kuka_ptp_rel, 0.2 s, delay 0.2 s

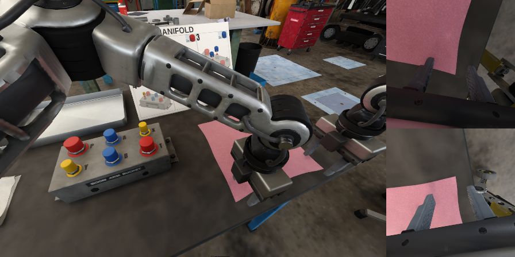R joints 89 81 -93 122 -92 87 -68, 347 -342 32, 0 0 -100, -95 -31 0, 55. L joints 106 -11 -105 99 -76 70 34, 274 -123 32, 0 0 -100, -95 -31 1, 55. Torso joints 386. Base. Head 0 45. Camera 122 0 382, 71 0 -71, 0 -100 0

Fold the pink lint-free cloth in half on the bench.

R: PTP_REL {A1 -0.66, A2 -0.95, A3 -0.34, A4 -1.05, A5 -0.44, A6 -0.80, A7 0.00}
R: GRIP(45.7)
L: PTP_REL {A1 -0.65, A2 0.10, A3 -0.67, A4 -0.72, A5 -0.31, A6 -0.23, A7 -0.84}
L: GRIP(45.3)
